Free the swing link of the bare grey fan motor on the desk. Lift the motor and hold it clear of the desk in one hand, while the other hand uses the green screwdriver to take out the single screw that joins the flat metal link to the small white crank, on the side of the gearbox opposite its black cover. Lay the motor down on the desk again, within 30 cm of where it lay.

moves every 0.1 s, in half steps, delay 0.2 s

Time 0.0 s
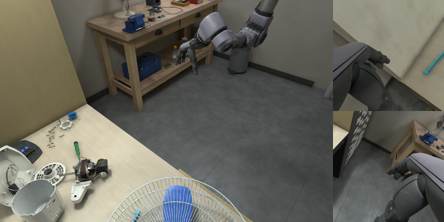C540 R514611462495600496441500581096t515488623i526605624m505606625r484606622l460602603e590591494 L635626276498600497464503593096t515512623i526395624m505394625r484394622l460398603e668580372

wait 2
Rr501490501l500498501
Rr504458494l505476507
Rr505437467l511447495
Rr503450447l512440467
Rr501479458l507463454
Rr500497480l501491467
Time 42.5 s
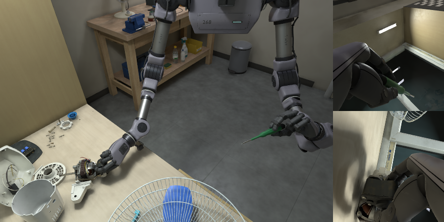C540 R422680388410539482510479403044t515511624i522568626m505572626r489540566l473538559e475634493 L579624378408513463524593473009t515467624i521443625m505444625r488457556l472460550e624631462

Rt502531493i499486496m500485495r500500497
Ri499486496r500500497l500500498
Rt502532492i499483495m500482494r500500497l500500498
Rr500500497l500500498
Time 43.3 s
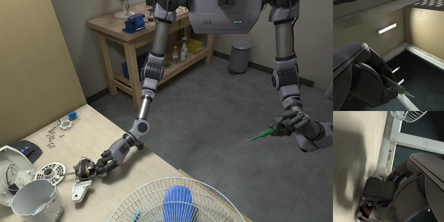C540 R422680388410539482510479403037t515516624i522565625m505569625r488541558l473538554e476634493 L580624378408513463524593473009t515467624i521443625m505444625r488457556l472460550e624631462

Rl500501498
Rr500501499
Rr500501499l500501499
hold
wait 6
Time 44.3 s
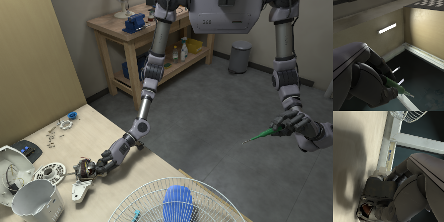C540 R423680388410539482510479403037t515516624i522565625m505570625r488543555l472540551e476634493 L580624378408513463524593473009t515467624i521443625m505444625r488457556l472460550e624631462

hold
hold
hold
hold
hold
hold
hold
hold
hold
hold
Rt504533491
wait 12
R496496502502502496500
R494492502503502490500
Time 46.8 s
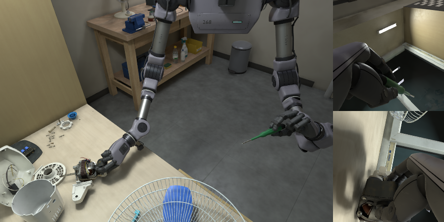C540 R423680387410539482510479403037t515516624i522566625m505570625r488543555l472540551e475634493 L579624378408513463524593473009t515467624i521443625m505444625r488457556l472460550e624631462

R494486500504500482500
R494482500504500478500
R494482500504502476500
R494482499504502474500
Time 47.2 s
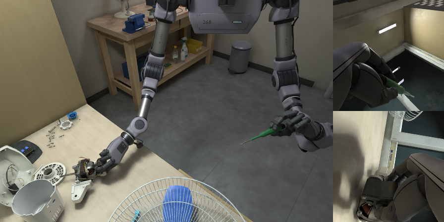C540 R422678388414548483508481402037t516516624i522566625m505569625r488543555l472540551e476634495 L579624378408513463523593473009t515467624i521443625m505444625r488457556l472460550e624631462

R496484498504502476500t502533491
R494482499506500475500
R494476499506500475500
R494468497504502476500
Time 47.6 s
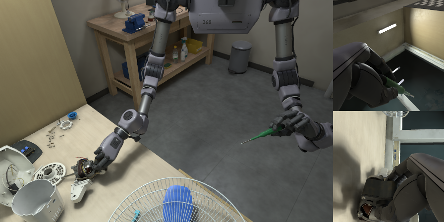C540 R420676388425564485504483402037t516516624i522566625m505570625r488543555l472540551e475634495 L579624378408513463523593473009t515467624i521443625m505444625r488457556l472460550e624631462

R494466497504502476500
R494464497506500473500
R492462497506500473500
R490462495504500476500
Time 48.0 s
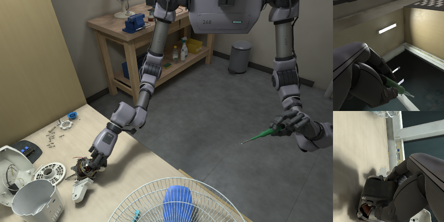C540 R420671388438578488501486401037t516516624i522566625m505570625r488543555l472540551e470632494 L579624378408513463524593473009t515467624i521443625m505444625r488457556l472460550e624631462

R490466495504500476500
R492468497504500476500 Lt503479493
R490468497504500476500
R490470497504502476500
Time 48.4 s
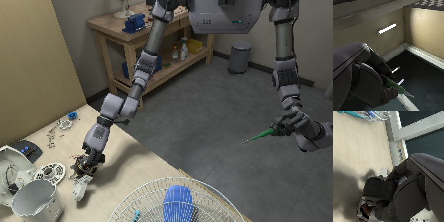C540 R418664387455589491499490401037t516516624i522566625m505570625r488543555l472540551e461628492 L580624378408513463524593473009t515467624i521443625m505444625r488457556l472460550e624631462

R488470497506502473500
R488472497506500473500
R488474497504500476500
R488476497504500476500
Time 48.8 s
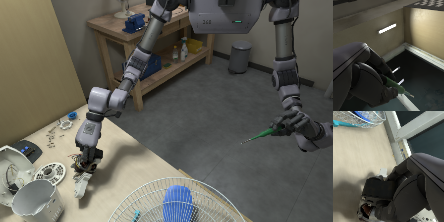C540 R417659387472596495497494400037t516516624i522566625m505570625r488543555l472540551e451622490 L580624378408513463524593473009t515467624i521443625m505444625r488457556l472460550e624631462

R488478497504500474500t502532491
R486480495504500476500
R486482497506500475500
R488480497504500476500
